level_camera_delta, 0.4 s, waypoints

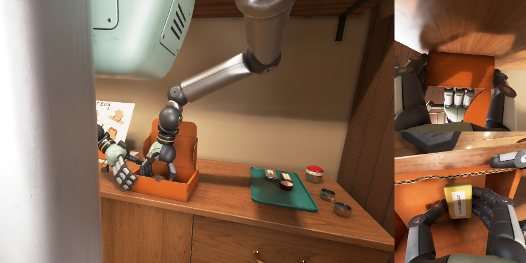R -126 327 676, -19 98 5, -95 -20 26, 43, tips 0 -32 144, 23 29 147, 0 29 147, -23 29 147. L -191 316 692, 80 57 -20, 24 0 97, 122, tips 0 73 145, 23 -67 146, 0 -66 146, -23 -66 146. Base. Camera 354, 1 21 98, 100 -6 0

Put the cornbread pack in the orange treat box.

R500502500500500500502t500499500i500501500m500501500r500501500 L500501500500500500485t500476506i500518503m500517503r500515503 B500500500
